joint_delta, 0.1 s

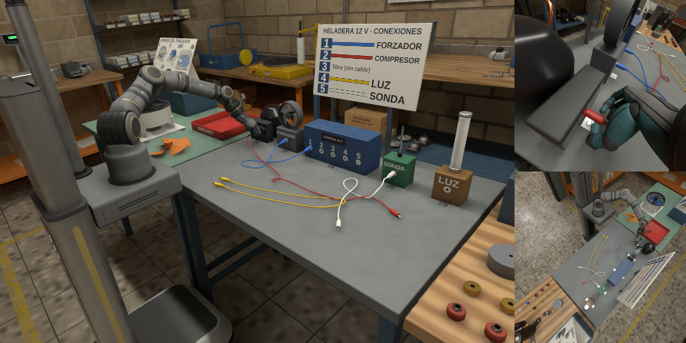R joints -43 67 -51 72 20 45 108, 632 50 38, 39 19 -90, -1 -98 -21, 13, tips 14 22 90, 14 57 91, 6 37 60. Torso joints 554. Base. Camera -271 -1021 573, 57 68 -46, 73 -67 -9

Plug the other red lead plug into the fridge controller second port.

R482447497557487480455499i500500500m500500502 B500500500
